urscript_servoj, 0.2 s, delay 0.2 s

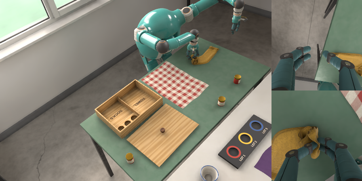R joints 125 33 -82 105 -79 84 41, 386 56 39, -2 -3 -100, -55 -84 3, 0, tips 0 -7 142, 12 9 145, -12 10 145. L joints 106 107 -65 102 -72 99 -44, 437 446 154, 1 0 -100, 38 -93 1, 32, tips 0 25 146, 12 -24 147, -12 -24 147. Torso joints 387. Base. Camera 1593 -989 1368, -64 26 -72, 50 86 -13
servoj([2.1810, 0.5719, -1.4236, 1.8270, -1.3735, 1.4701, 0.7161]) # right
rq_move(255) # right
set_thumb([0.000, -0.007, 0.142]) # right
set_index([0.012, 0.009, 0.145]) # right
set_middle([-0.012, 0.010, 0.145]) # right
servoj([1.8427, 1.8725, -1.1324, 1.7887, -1.2549, 1.7249, -0.7731]) # left
rq_move(191) # left
set_thumb([0.000, 0.025, 0.146]) # left
set_index([0.012, -0.024, 0.147]) # left
set_middle([-0.012, -0.024, 0.147]) # left
set_torso([0.387])
set_base([0.000, 0.000, 0.0000])

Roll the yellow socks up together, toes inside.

servoj([2.2410, 0.3809, -1.4309, 1.4824, -1.2515, 1.6639, 0.4818]) # right
set_thumb([0.000, 0.013, 0.131]) # right
set_index([0.012, -0.007, 0.138]) # right
set_middle([-0.012, -0.007, 0.137]) # right
servoj([1.8425, 1.8724, -1.1327, 1.7877, -1.2547, 1.7243, -0.7741]) # left
rq_move(190) # left
set_thumb([0.000, 0.024, 0.146]) # left
set_index([0.012, -0.023, 0.147]) # left
set_middle([-0.012, -0.023, 0.147]) # left
